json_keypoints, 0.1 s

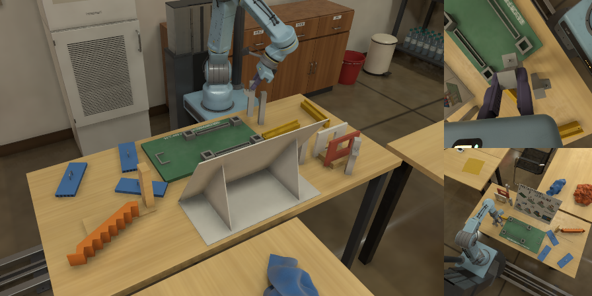R 410 -52 199, -23 -46 -86, -90 45 0, 21. Base. Camera 1395 -780 809, -68 42 -60, 51 86 2
{"arm": {"points": [437.5, 2.8, 302.0, 428.2, -61.5, 199.0, 391.2, -43.1, 199.2]}, "base": [0.0, 0.0, 0.000]}

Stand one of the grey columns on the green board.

{"arm": {"points": [416.4, -6.5, 304.0, 412.8, -70.1, 201.0, 382.3, -60.5, 201.1]}}
